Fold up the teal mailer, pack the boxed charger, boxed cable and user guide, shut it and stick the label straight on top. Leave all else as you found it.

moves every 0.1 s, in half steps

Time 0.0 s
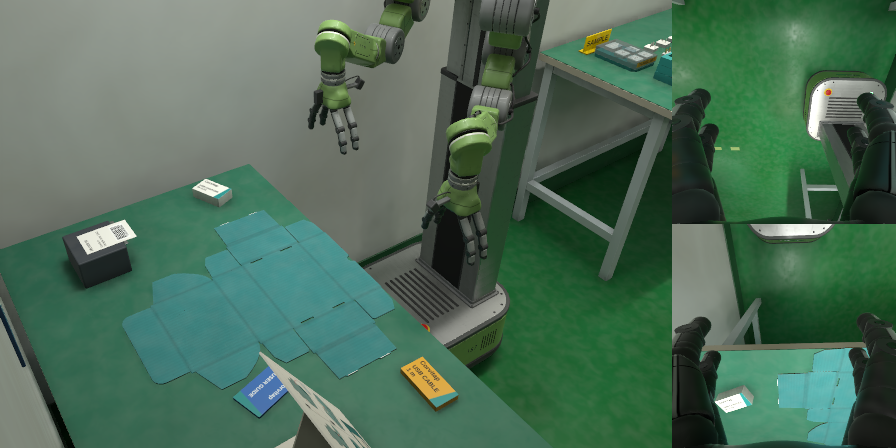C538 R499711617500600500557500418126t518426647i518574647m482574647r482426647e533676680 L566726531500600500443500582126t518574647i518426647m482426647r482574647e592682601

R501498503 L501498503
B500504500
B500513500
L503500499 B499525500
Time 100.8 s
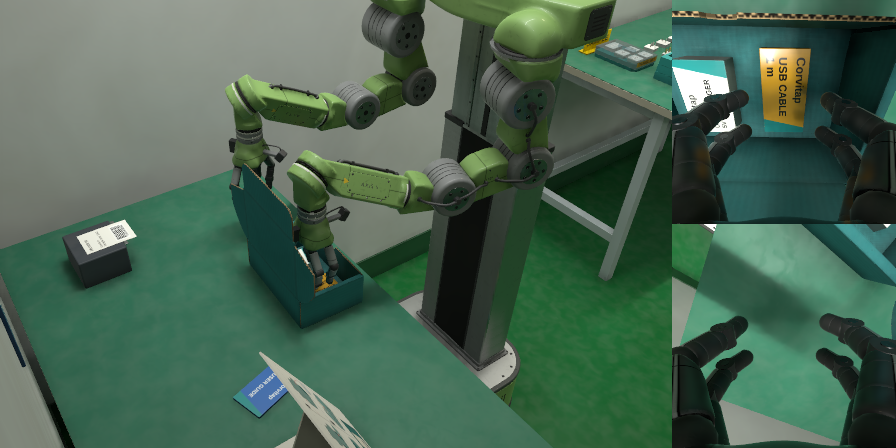C538 R452724571500600500462500407063t518460646i518540647m482540647r482460646e513687612 L488734515500600500553500415064t518540647i518460647m482460647r482540646e560693536

L522432469500498500500
L541456441500494500500
L559478414501490498500
L570492400501488498500
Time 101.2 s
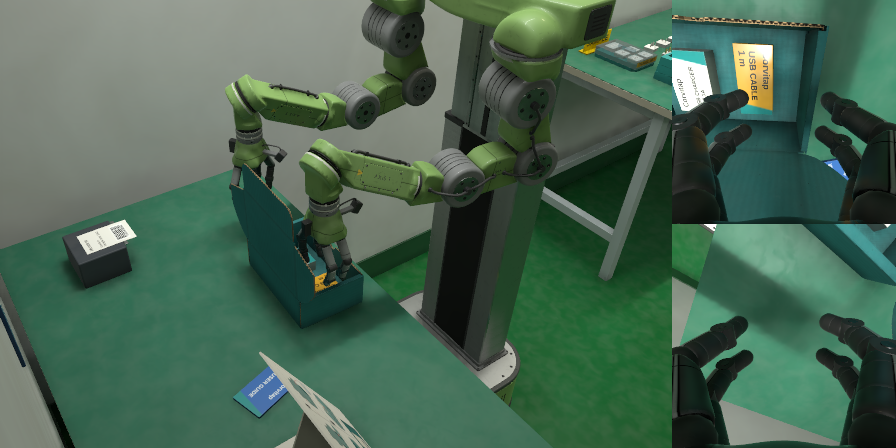C538 R452724571500600500462500407063t518460646i518540647m482540647r482460646e513687612 L496724503499600500557501418064t518540647i518460647m482460647r482540646e564687533

L572498397498490499500
L567500393498490499500
L557500394498488499500
L532500389498488499500
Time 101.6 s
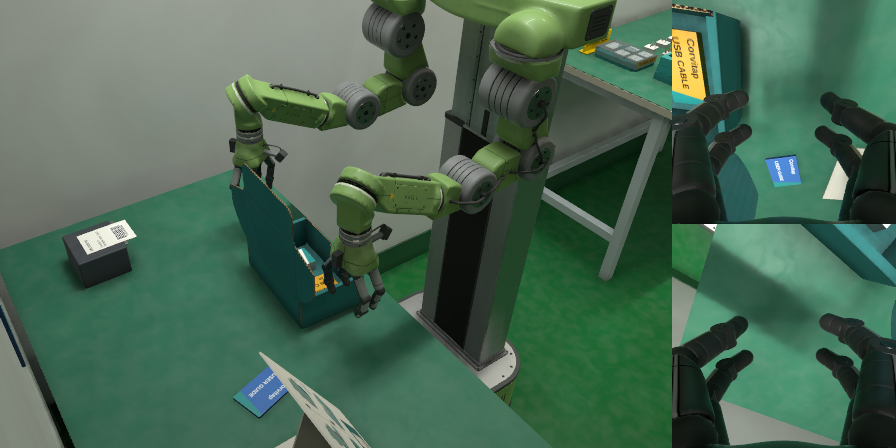C538 R452724571500600500462500407063t518460646i518540647m482540647r482460646e513687612 L510724480499600501564501423064t518540647i518460647m482460647r482540646e567687526

L501500388498488499500
L463498395498488499500e444476425
L433498409497490501500e434464426
L409498427496490502500
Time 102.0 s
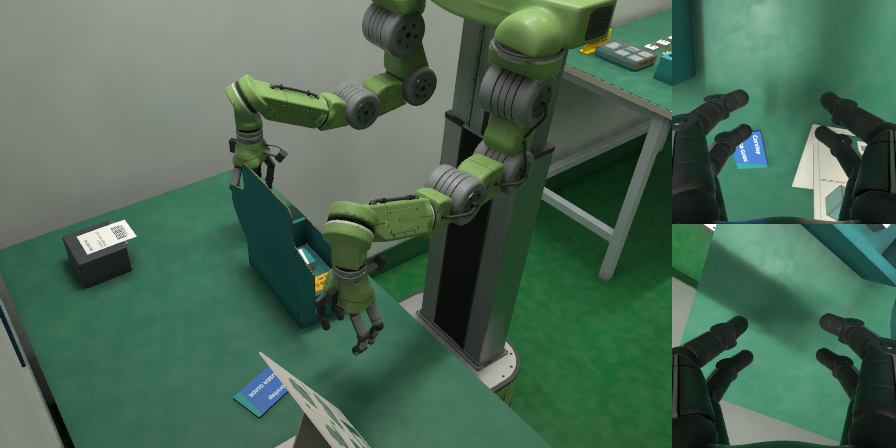C538 R452724571500600500462500407063t518460646i518540647m482540647r482460646e513687612 L507724460501600502569501428064t518540647i518460647m482460647r482540646e556681510

L396496447496488502500
L393494471496490502500
L393496488496490502500
L396496499496492502500
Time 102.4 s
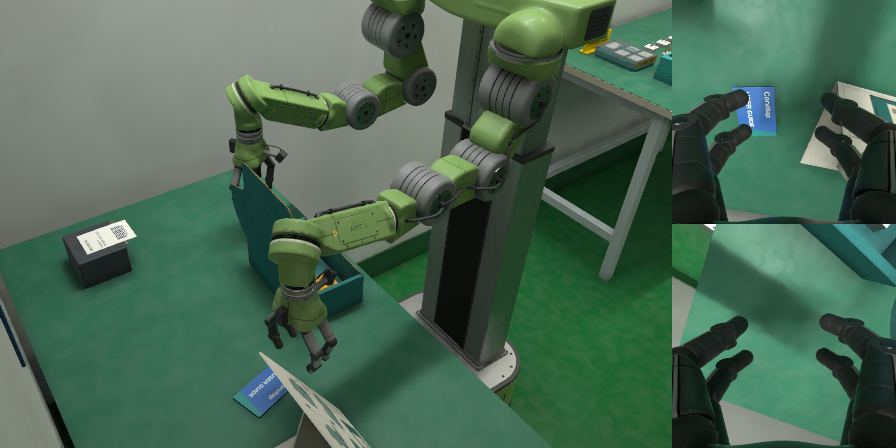C538 R452724571500600500462500407063t518460646i518540647m482540647r482460646e513687612 L483725449501600502575500434064t518540647i518460647m482460647r482540646e539672499

L401496505495492504500
L437496504
L475496505
Re497498498 Le496514502
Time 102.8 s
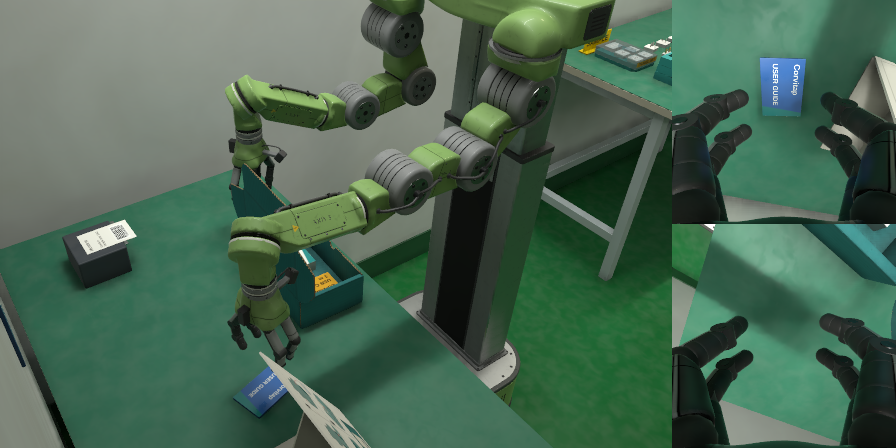C538 R452724571500600500462500407063t518460646i518540647m482540647r482460646e513687612 L469724449501600501578500437064t518540647i518460647m482460647r482540646e530664497

hold
hold
L499530502t500503500i500497500m500497500r500503500
L501562503t500508500i500491500m500492500r500509500
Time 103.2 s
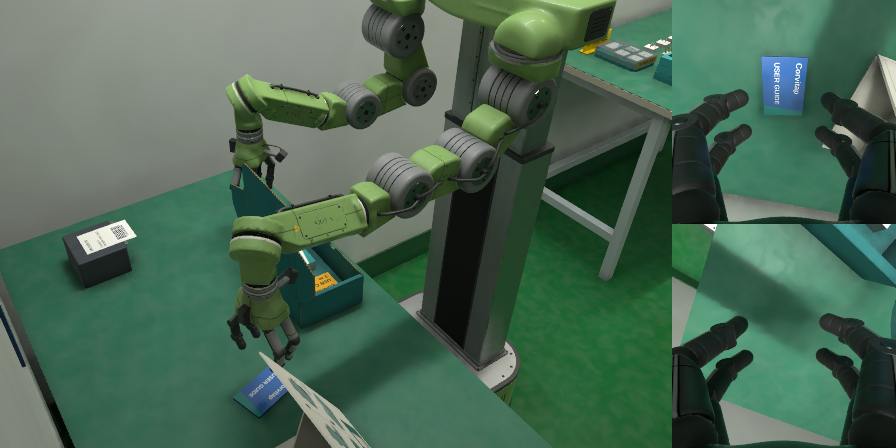C538 R452724571500600500462500407063t518460646i518540647m482540647r482460646e513686612 L469726450500600500578500437065t518541647i518460647m482460647r482540646e530667497

L501574503t500510500i500489500m500489500r500511500
L501568503t500508500m500492500
L501562503
L502554504
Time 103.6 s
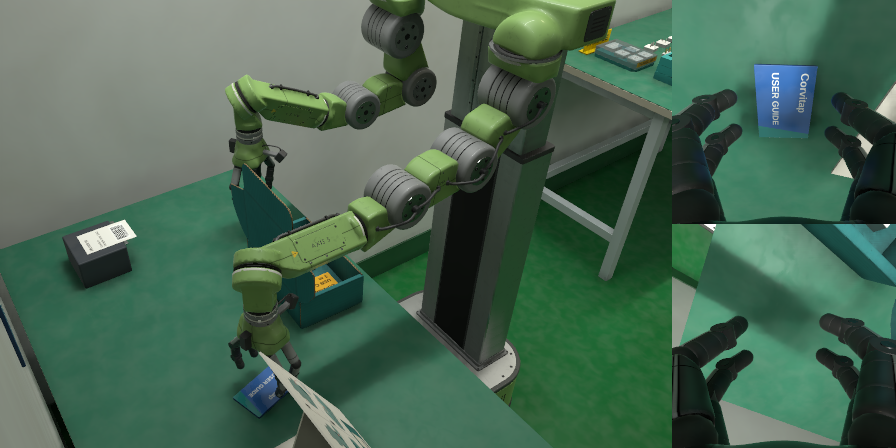C538 R452724571500600500462500407063t518460646i518540647m482540647r482460646e513686612 L468742450500600501578500437085t518551647i518449647m482450647r482550647e529673497

L501546503
L502540501
L503524502
hold
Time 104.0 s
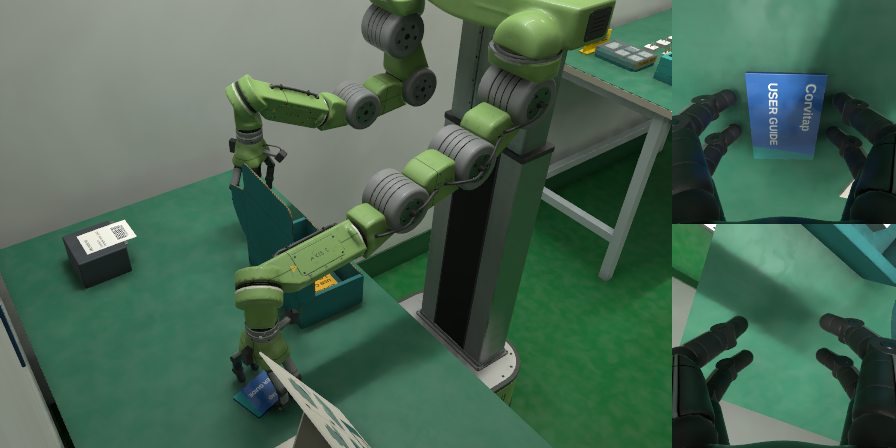C538 R452724571500600500462500407063t518460646i518540647m482540647r482460646e513686612 L468750450500600500578500437086t518551647i518449647m482449647r482551646e529675497

hold
Lt500495500i500503500m500503500r500496500
Lt500492500i500505500m500505500r500494500
Lt500494500m500505500
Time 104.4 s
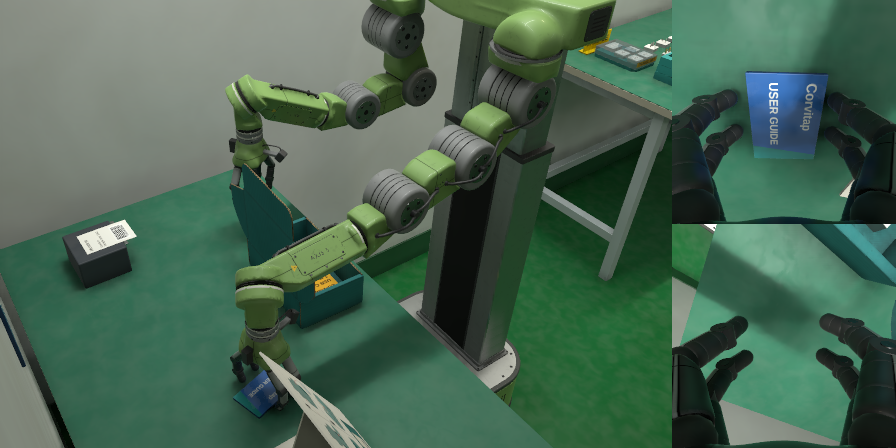C538 R452724571500600500462500407063t518460646i518540647m482540647r482460646e513686612 L468750450499600500578500437078t518545647i518451646m482452646r482549646e529675497

Lt500498500i500505500m500505500r500494500
Li500505500m500505500r500494500
Li500505500m500505500r500494500
Lt500499500i500505500m500505500r500494501
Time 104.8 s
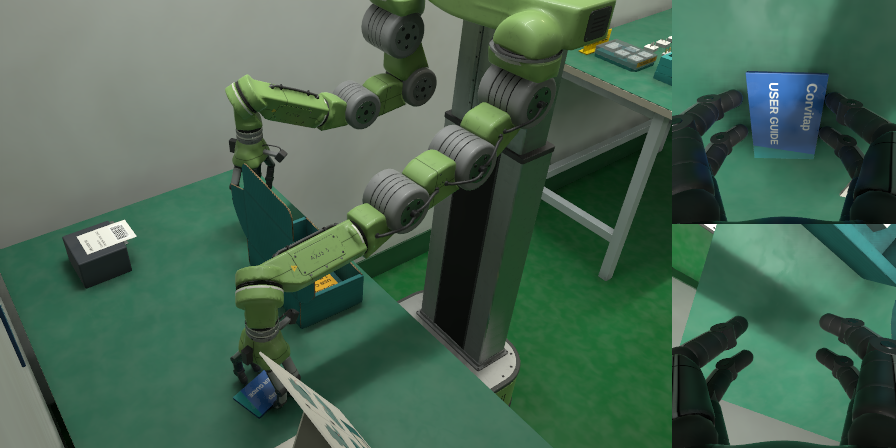C538 R452724571500600500462500407063t518460646i518540647m482540647r482460646e513686612 L468750450499600500578500437073t518545647i518455646m482457646r482544646e529675497

Lt500497500i500505500m500505500r500494501
Lt500496500i500505500m500505500
Lt500495500i500505500m500505500r500495500
Lt500499500i500505500m500500501
Lt500501500i500500501r500499500
Lt500495500i500506500m500507500r500494500
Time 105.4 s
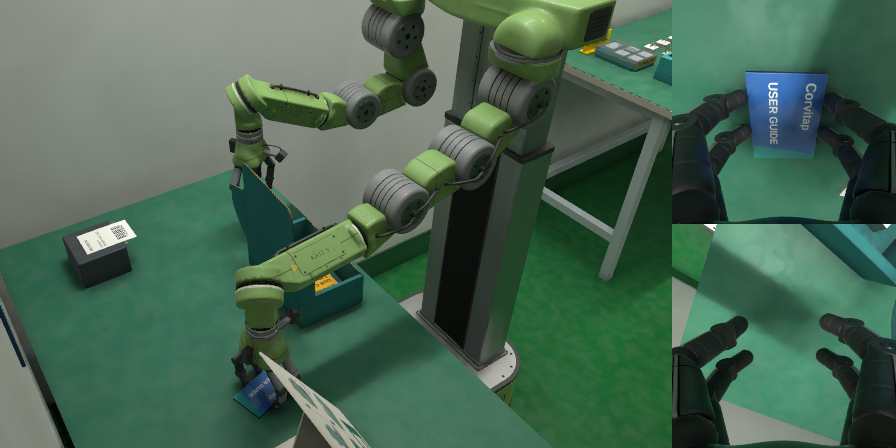C538 R452724571500600500462500407063t518460646i518540647m482540647r482460646e513686612 L468750450499600500578500437067t518543647i518460647m482460647r482542647e529675497

Lt500492499i500509499m500509499r500491499
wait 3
L503500502
L503498502m500508499
L502496504
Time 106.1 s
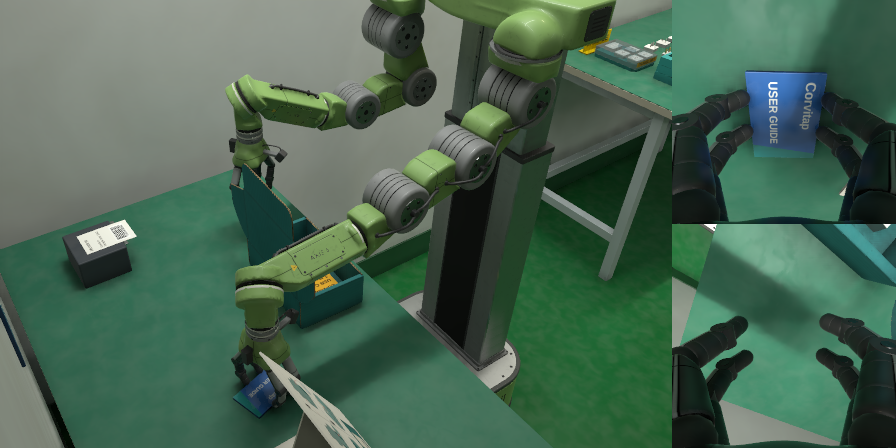C538 R452724571500600500462500407063t518460646i518540647m482540647r482460646e513686612 L468750450499600500578500437061t518540646i518463646m482463646r482539646e529675497

L502496504
Lt500493499i500509499m500510499r500490499
L505500503t500493500i500509499m500509499r500489499
Lt500494500i500510499m500511499r500488499
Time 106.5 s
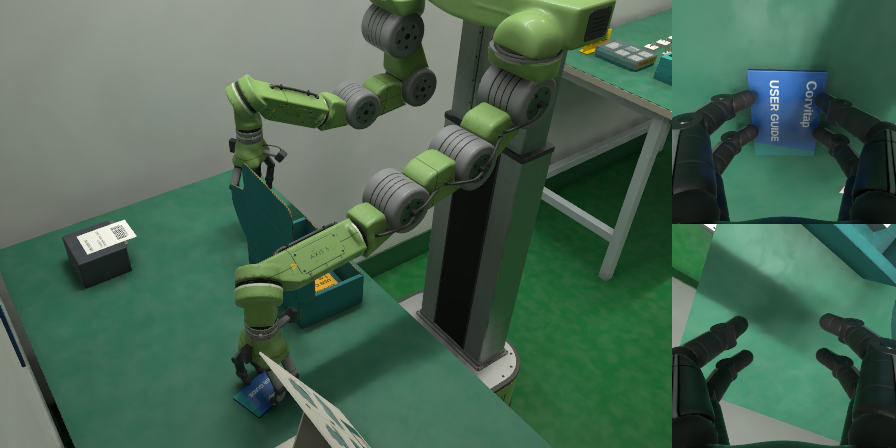C538 R452724571500600500462500407063t518460646i518540647m482540647r482460646e513686612 L468749450499600500578500437051t518534646i518467646m482467646r482537646e529675497

Lt500493499i500512498m500512498r500486498
Lt500492498i500513497m500514497r500485497
Li500515497m500515497r500484497
L505498503t500491498i500516497m500516496r500482497
L505480503
L503456502
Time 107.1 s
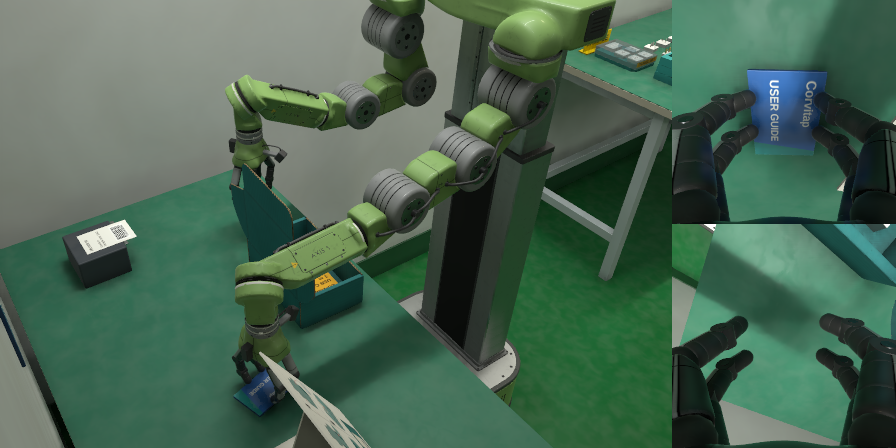C538 R452724571500600500462500407063t518460646i518540647m482540647r482460646e513686612 L468747450499600500578501437051t518534646i518467646m482467646r482537646e529675497

L503428502
L507410504
L519410503
L538420501501502498500e521486501
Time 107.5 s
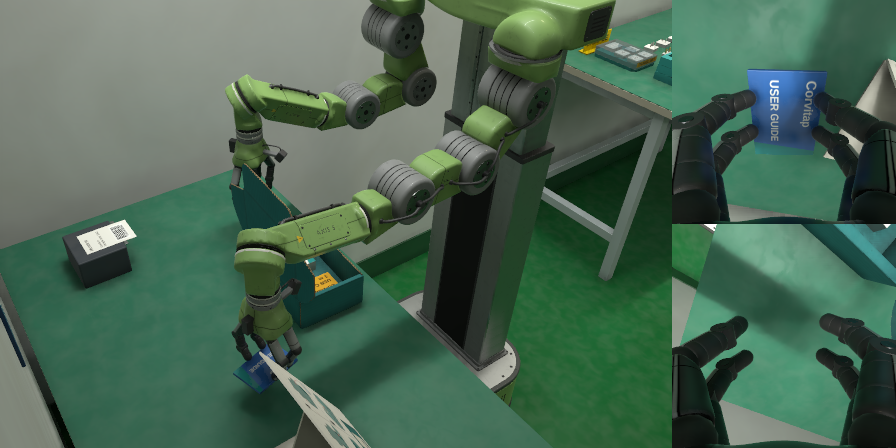C538 R452724571500600500462500407063t518460646i518540647m482540647r482460646e513686612 L471729450499600500577500437051t518534646i518467646m482467646r482536647e531671498

Re497508498 L572450497501504498500e543516507
L605476497501508498500e564540511
L621494512501510498500
L623496530501510498500
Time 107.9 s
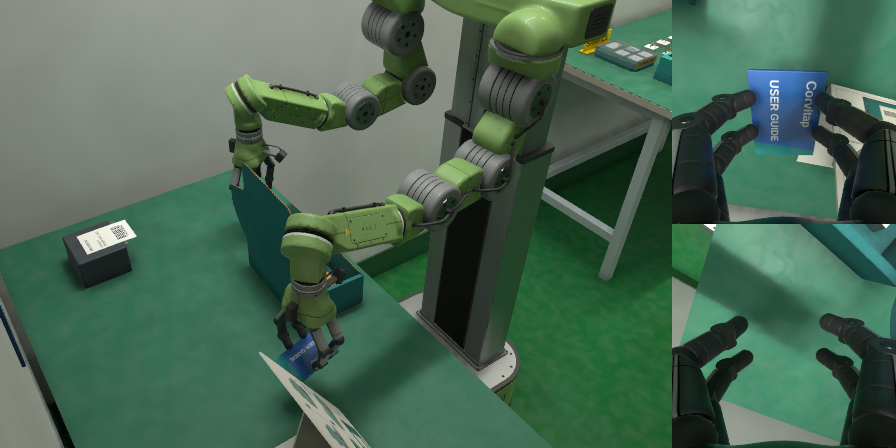C538 R452724571500600500462500407063t518460646i518540647m482540647r482460646e513687612 L492724451498600499574500432051t518534646i518467646m482467646r482536647e545679502

L619500552502508497500
L606500572502508497500
L580500593502510497500
L553500606504510498500
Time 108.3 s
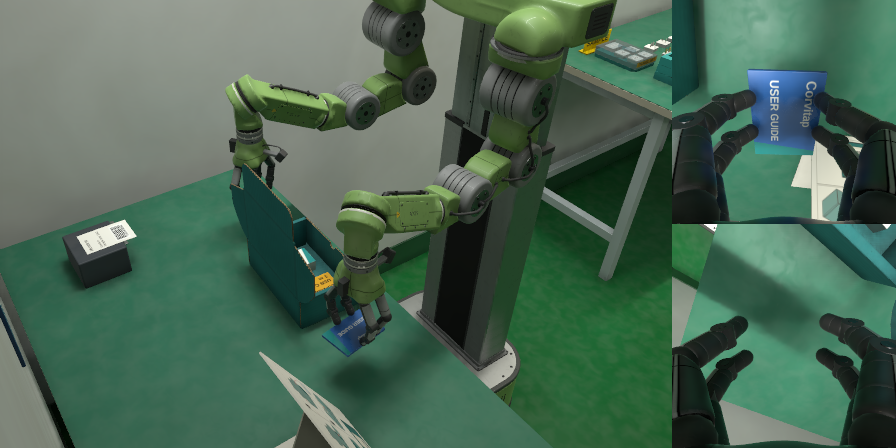C538 R452724571500600500462500407063t518460646i518540647m482540647r482460646e512687611 L512724468498600498569500427051t518534646i518467647m482467646r482536647e563686518

L518500612505510496500e538508563
L488500609503508495500e519508551
L462502602502508497500e500504536
L446502594504508498500e486498525
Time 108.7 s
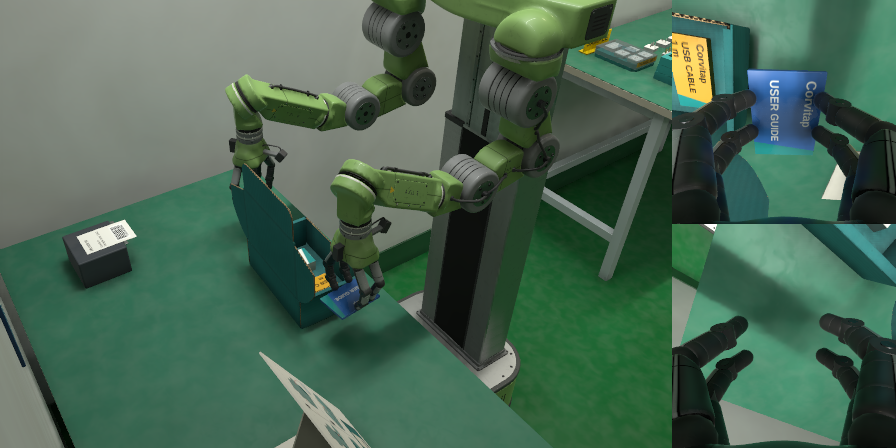C538 R452724571500600500462500407063t518460646i518540647m482540647r482460646e512687611 L508724490500600499564499423051t518534646i518467647m482467646r482536647e569688530

L441500590503508499500e478494519
L440500588503508499500e475494517
L439500589502508501500e472494517
L440500588502506501500e467494517
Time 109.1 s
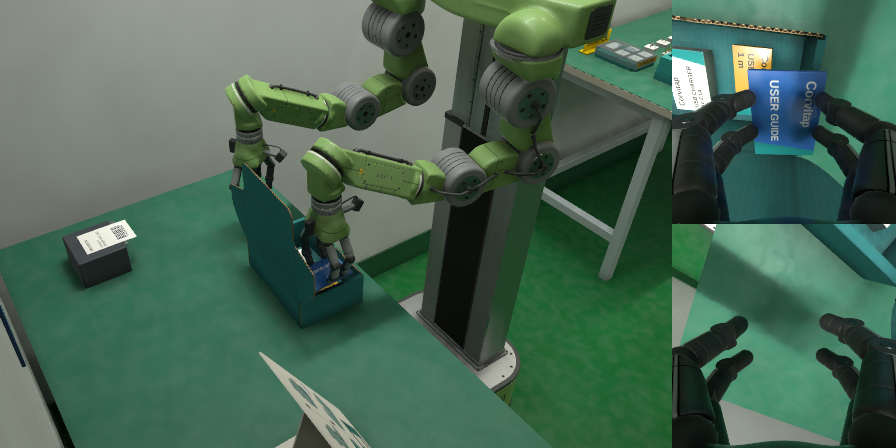C538 R452724571500600500462500407063t518460646i518540647m482540647r482460646e512687611 L494724509500600499560499420051t518534646i518467647m482467646r482536647e564687534

L440498588502506501500e464494519
L440498588502508501500e459494519
L440498588502508501500
L445498581502506501500
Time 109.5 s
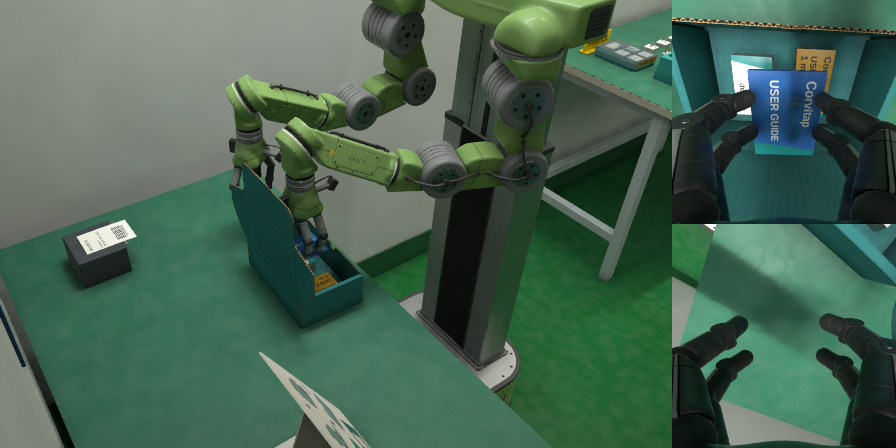C538 R452724571500600500462500407063t518460646i518540647m482540647r482460646e512687611 L481724527501600500555499417051t518534646i518467647m482467646r482536647e555685538

L466498552501504503500
hold
hold
L504498498502500501500
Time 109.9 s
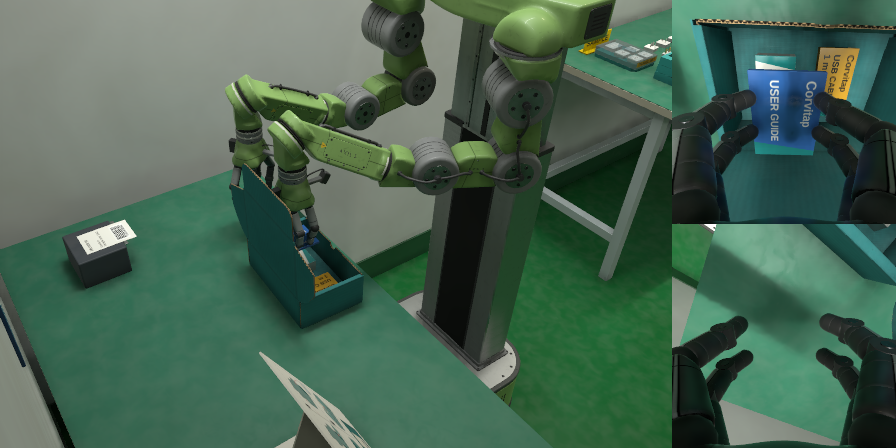C538 R452724571500600500462500407063t518460646i518540647m482540647r482460646e512687611 L478724532500600500554500416051t518534646i518467647m482467646r482536647e552684540

hold
hold
L507526507
L513554513
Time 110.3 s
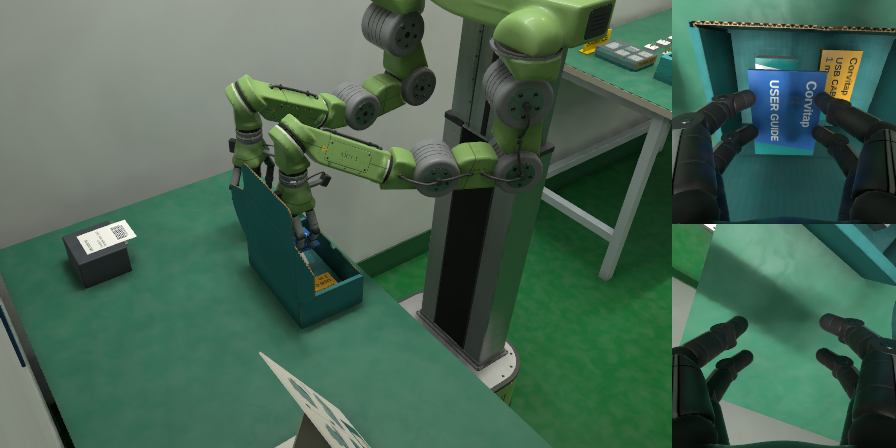C538 R452724571500600500462500407063t518460646i518540647m482540647r482460646e512687611 L478726532500600500554500416051t518534646i518467647m482467646r482536647e552685540

L512564510
L505556503
L503548499
L501536498
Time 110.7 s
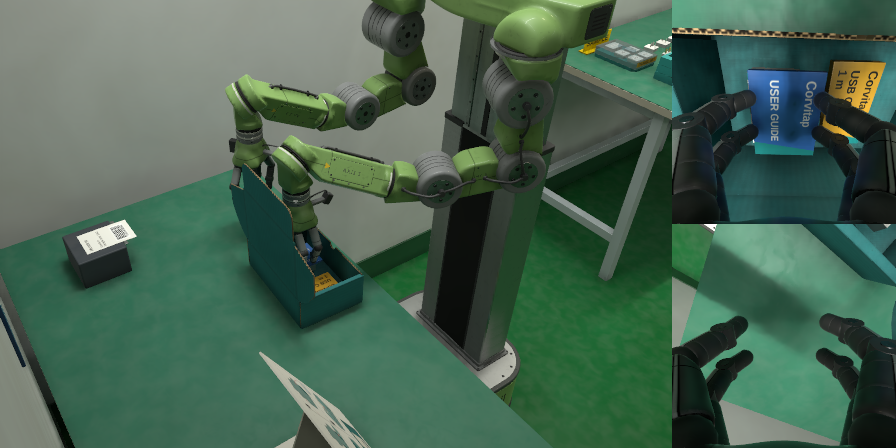C538 R452724571500600500462500407063t518460646i518540647m482540647r482460646e512687611 L480739533500600500554500416051t518534646i518467647m482467646r482536647e555693541

L502518501
L502504501
hold
hold
Rt500506500i500494500m500494500r500505500 Lt500492499i500513497m500514497r500485497
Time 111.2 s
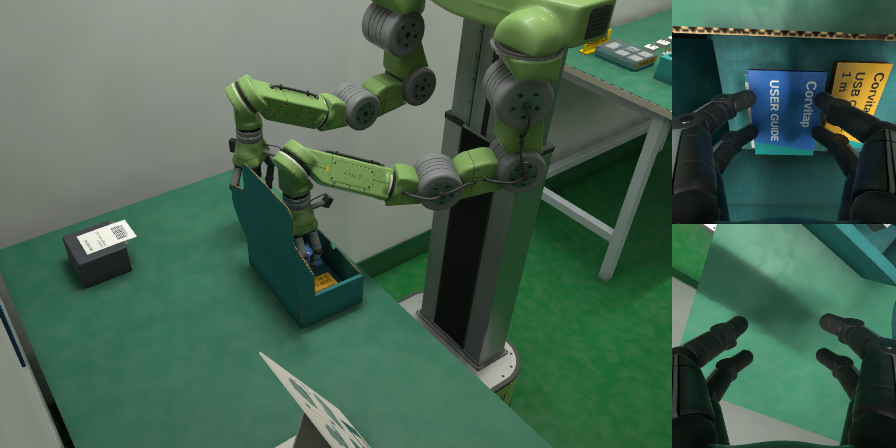C538 R452724571500600500462500407063t518460646i518540647m482540647r482460646e512687611 L480741533500600500554500416051t518534646i518467647m482467646r482536647e555695541

Rt500511500i500489500m500489500r500511500 Lt500501500i500503499m500503499r500494499
Rt500504500i500494499m500494499r500506500 Lt500509500i500491500m500491500r500506500
Rt500513497i500480495m500480495r500520496 Lt500512500i500487500m500487500r500509500
Rt500503500i500497500m500497500r500502500 Li500486500m500487500r500511500
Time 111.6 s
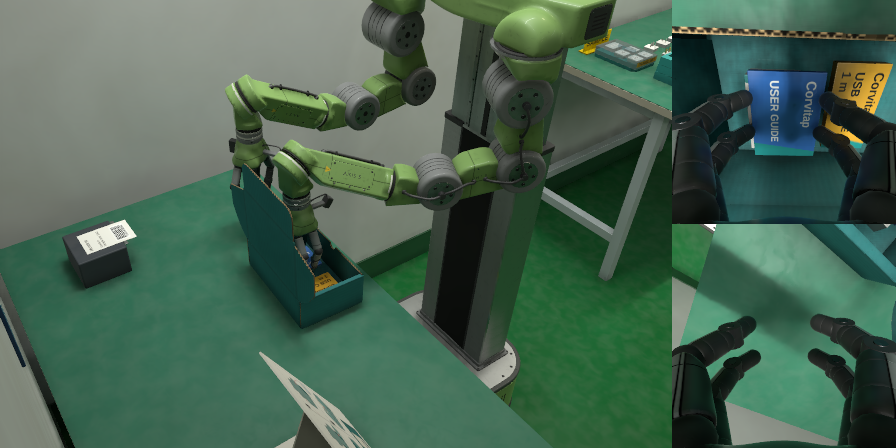C538 R452724571500600500462500407043t518470646i518529645m482529645r482471646e512687611 L480741533500600500554500416064t518541646i518461647m482461646r482540647e555695541

Rt500505500i500494500m500494500r500506500 Li500493500m500493500
Rt500498501i500505502m500505502r500496502 Lr500503500
Rt500499501m500503501
Ri500503501 Lr500499500
hold
